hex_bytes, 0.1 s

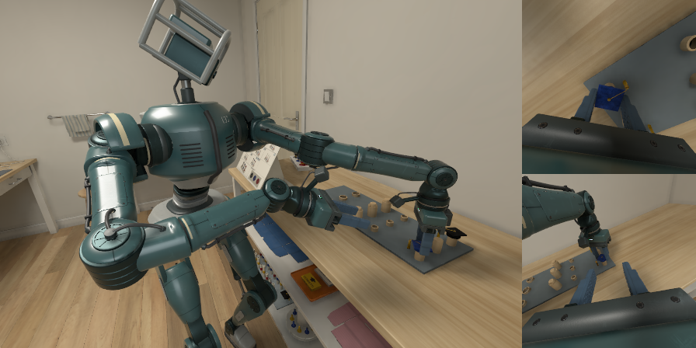R 213 293 481, 94 34 7, 6 3 -100, 48. L 428 430 542, 1 100 -1, 38 0 93, 41. Base. Camera 484, -2 34 94, 100 5 0

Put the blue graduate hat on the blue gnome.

8008008008008008008FE7FF8007AE800800800A17800800800
